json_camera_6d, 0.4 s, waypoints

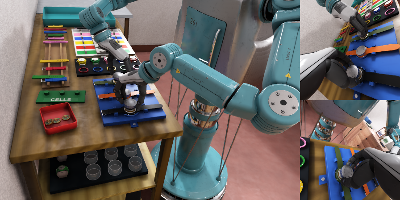R -120 -98 892, -11 81 57, 88 35 -33, 38, tips 15 21 124, 24 73 125, 7 74 125. L -63 6 757, -11 81 58, 88 35 -33, 38, tips 15 -20 124, 23 -73 125, 6 -73 125. Base. Camera 1297, 11 -81 -57
{"right": {"position": [-0.120, -0.098, 0.892], "rotation": [0.464, -0.468, 0.752, 0.879, 0.348, -0.326], "gripper": 0.038, "thumb": [0.015, 0.021, 0.124], "index": [0.024, 0.073, 0.125], "middle": [0.007, 0.074, 0.125]}, "left": {"position": [-0.063, 0.006, 0.757], "rotation": [0.472, -0.469, 0.746, 0.875, 0.351, -0.333], "gripper": 0.038, "thumb": [0.015, -0.020, 0.124], "index": [0.023, -0.073, 0.125], "middle": [0.006, -0.073, 0.125]}, "base": [0.000, 0.000, 0.000]}

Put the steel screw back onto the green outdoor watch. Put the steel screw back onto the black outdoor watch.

{"right": {"position": [-0.122, -0.087, 0.900], "rotation": [0.465, -0.468, 0.752, 0.879, 0.348, -0.327], "gripper": 0.023, "thumb": [0.016, 0.032, 0.122], "index": [0.024, 0.066, 0.124], "middle": [0.006, 0.067, 0.123]}, "left": {"position": [-0.064, 0.016, 0.765], "rotation": [0.473, -0.469, 0.746, 0.875, 0.352, -0.333], "gripper": 0.023, "thumb": [0.016, -0.032, 0.122], "index": [0.023, -0.067, 0.124], "middle": [0.006, -0.067, 0.123]}, "base": [0.000, 0.000, 0.000]}
